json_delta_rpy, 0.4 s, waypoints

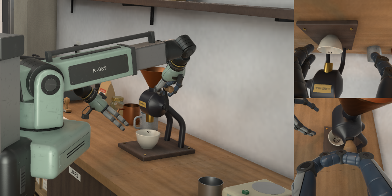R 559 -445 271, 56 32 -77, 69 -69 21, 0, tips 0 -13 139, 12 -22 105, -12 14 148. L 612 -245 124, 47 -56 -68, 77 64 0, 114, tips 0 66 146, 12 -65 147, -12 -66 147. Camera -1200 -750 625, 96 20 -21, 22 -97 5

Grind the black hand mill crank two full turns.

{"right": {"position": {"x": -40.6, "y": 41.3, "z": -63.8}, "rotation": {"roll": 0.3, "pitch": 0.2, "yaw": 0.1}, "thumb": {"thumb_x": 0.0, "thumb_y": 0.1, "thumb_z": 0.0}, "index": {"index_x": 0.0, "index_y": 7.3, "index_z": 9.5}, "middle": {"middle_x": 0.0, "middle_y": -7.1, "middle_z": -2.0}}, "left": {"position": {"x": -0.3, "y": 0.4, "z": 0.3}, "thumb": {"thumb_x": 0.0, "thumb_y": -0.5, "thumb_z": 0.1}, "index": {"index_x": 0.0, "index_y": -0.5, "index_z": -0.1}, "middle": {"middle_x": 0.0, "middle_y": 0.1, "middle_z": 0.1}}}
